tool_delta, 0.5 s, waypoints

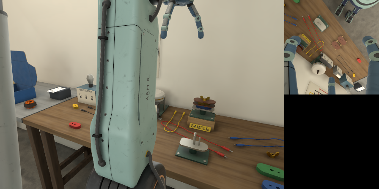R 113 -4 591, 0 100 0, -99 0 11, 142, tips 0 -82 147, 71 41 147, -71 41 147. Base. Camera 489, 0 34 94, 100 -1 0

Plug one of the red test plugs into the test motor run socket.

R496490517503500503481t500512500i489494500m511494500
